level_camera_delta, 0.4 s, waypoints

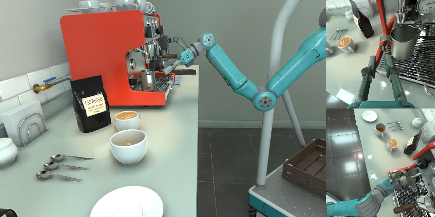R 3 197 1024, -83 49 -27, -20 19 96, 19. Camera 373, -2 35 94, 100 6 0

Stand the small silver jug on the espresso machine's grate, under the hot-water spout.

R503499502500500500523
